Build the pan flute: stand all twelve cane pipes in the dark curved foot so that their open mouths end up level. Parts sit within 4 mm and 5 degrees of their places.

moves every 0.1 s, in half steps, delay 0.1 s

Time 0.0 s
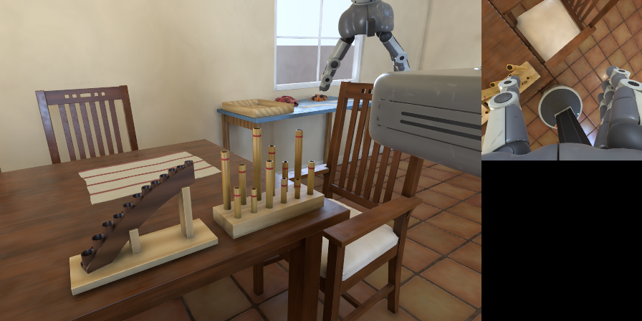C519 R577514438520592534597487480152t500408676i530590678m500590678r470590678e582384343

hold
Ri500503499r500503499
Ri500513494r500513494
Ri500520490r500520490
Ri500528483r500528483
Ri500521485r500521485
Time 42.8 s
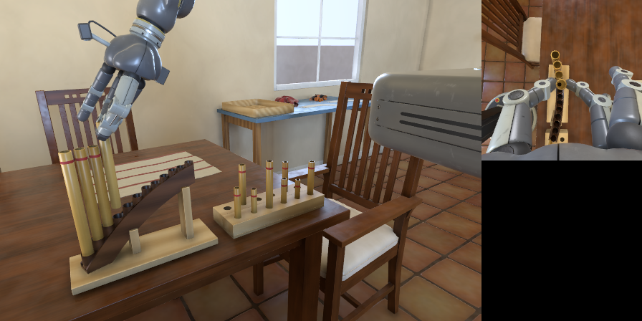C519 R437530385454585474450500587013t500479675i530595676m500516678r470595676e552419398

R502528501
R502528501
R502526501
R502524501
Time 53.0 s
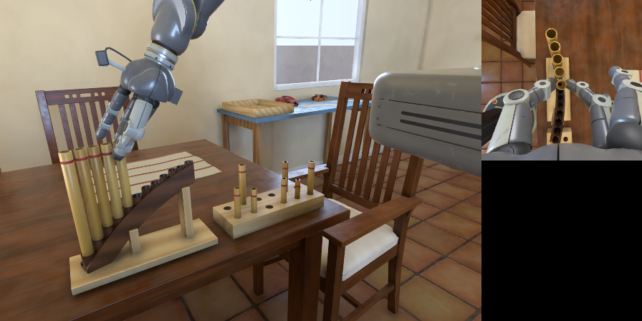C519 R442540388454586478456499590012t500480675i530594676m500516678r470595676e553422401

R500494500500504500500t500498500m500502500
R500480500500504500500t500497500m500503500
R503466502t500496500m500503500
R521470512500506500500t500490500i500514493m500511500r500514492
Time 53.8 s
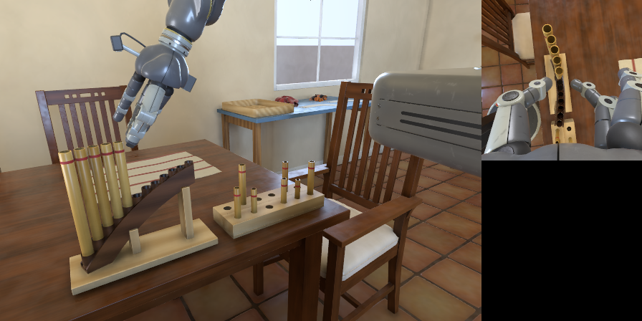C519 R450535393451586483465499594035t500470676i530609668m500528678r470610668e562415398

R585530556498516499500i500510492r500510492
R584532555500516500500i500506495
R581532556500516500500
R583532557500516500500
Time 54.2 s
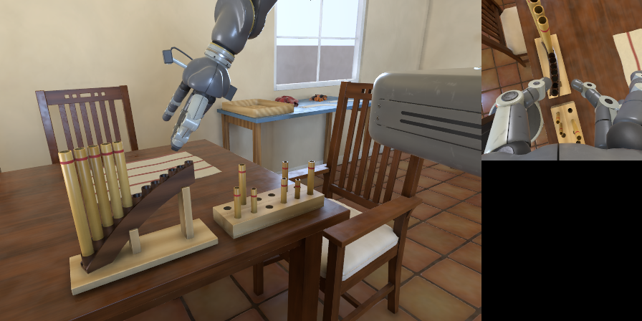C519 R471542407449585490479500598036t500469676i530623658m500529678r470624658e579415402

R583532557500516500500r500501499
R581534556500516500500
R578534553500514500500
R568530546498512499500
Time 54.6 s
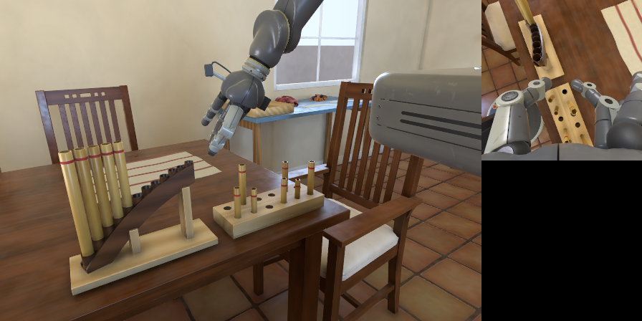C519 R489549420447585496491500600037t500469676i530624657m500529678r470624657e592418405

R557528537498510499500
R539526528
R526522518501502498500
R517518511
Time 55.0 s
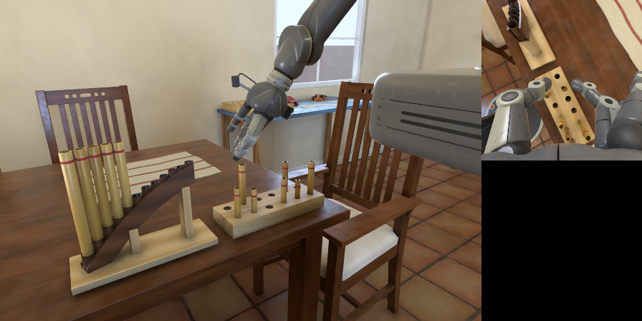C519 R500555427447585498497500600037t500469676i530624657m500529678r470625657e598422407

R509514505
R503508502
hold
hold
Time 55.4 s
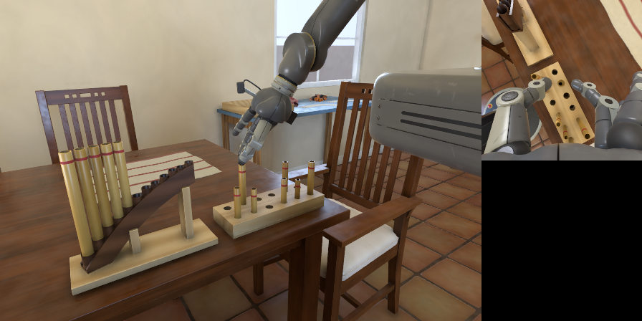C519 R502558429448585499497500600037t500469676i530624657m500529678r470625657e599423409

hold
R498514499t500504500m500495500
R497528500t500505500m500494500
R497536500t500505500m500494500
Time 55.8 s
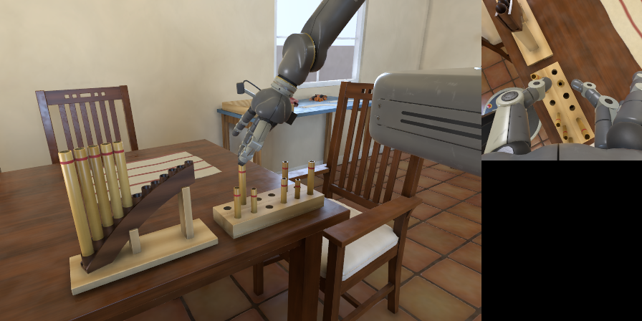C519 R502559429448585499497500600035t500469676i530624657m500528678r470625657e598424409

R500536500t500505500m500494500
R500528500t500505500m500494500
R500520500t500505500m500494500
R500510500t500505500m500494500
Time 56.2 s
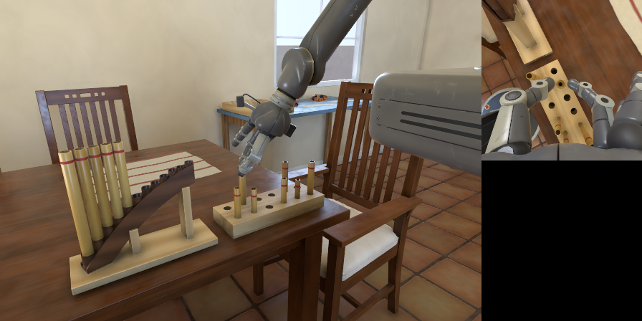C519 R502567429448585499497500600022t500475676i530624657m500520678r470625657e596429413

R500504500t500505500m500494499
Rt500501500m500498499
Rt500505498i500497502m500490496r500497503
Rt500510495i500493506m500482492r500493506
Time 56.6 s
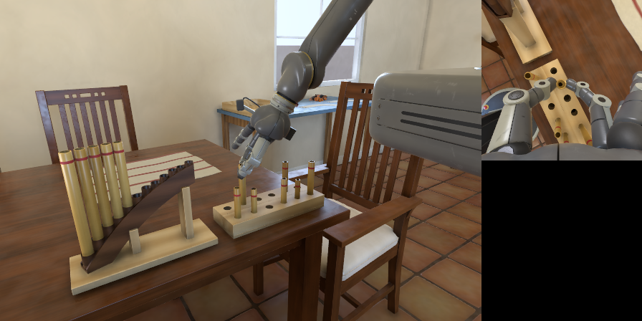C519 R502568429448585499497500600015t500479676i530624657m500517679r470625657e595430414

Rt500514494i500492506m500478490r500493506
R500496500i500492506r500492506
R500476500i500492506r500492506
R501450498i500492505m500479491r500492506
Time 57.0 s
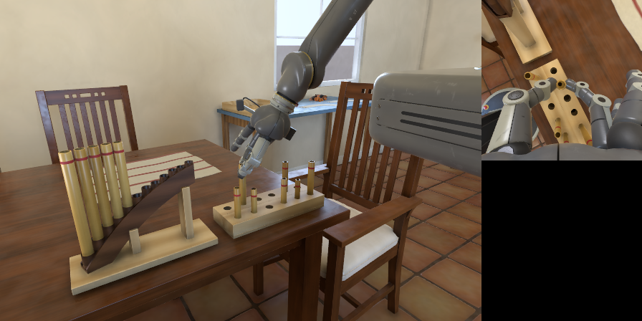C519 R502568429448585499497500600012t500480675i530616663m500515678r470617663e595430413

R495424494500498500500i500492505r500492505e529458467
R486406489500494500500i500492505r500492505e529454459
R475402480500490500500i500492504r500492505e516450457
R463404469499488502500i500492504r500492505e505452458
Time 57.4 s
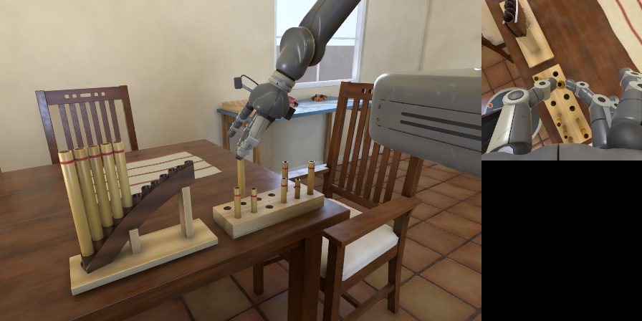C519 R500549427448585498495499600012t500480675i530606670m500515678r470606670e600418404

R457406464499486502500i500493504r500493504e500458462
R457408461500486500500e499464466
R452412457500484500500i500495503e493470469
R444420454499484502500
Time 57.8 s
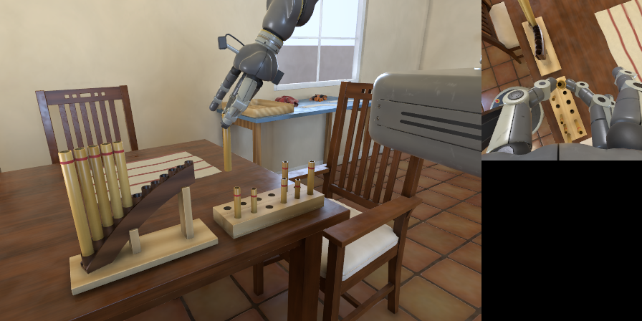C519 R492531420448585494486499599012t500480675i530598674m500515678r470599675e600410397

R433434450497484500500
R422452447499482502500
R415476446499482502500
R409496447500484500500
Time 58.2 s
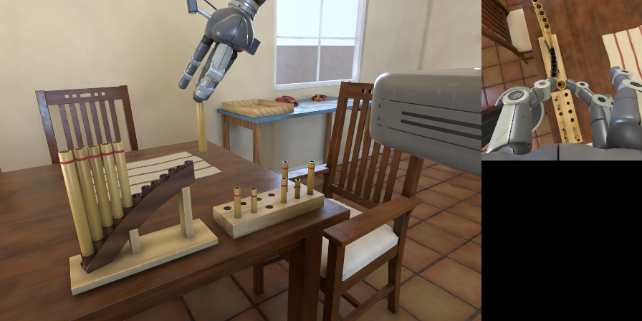C519 R477516408450585487474499596012t500480675i530595676m500515678r470599675e593406392

R408514449500488500500
R413528450499490502500
R428536459499490502500
R444540471502492501500
